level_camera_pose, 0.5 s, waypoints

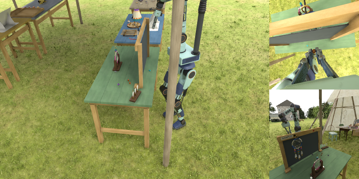R 167 896 2241, -28 95 -11, 1 12 99, 14. Base. Camera 1360, -3 62 78, 100 5 0
R542724810472595489501512599014 B500500500

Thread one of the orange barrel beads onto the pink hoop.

R524700808486599498496501600009
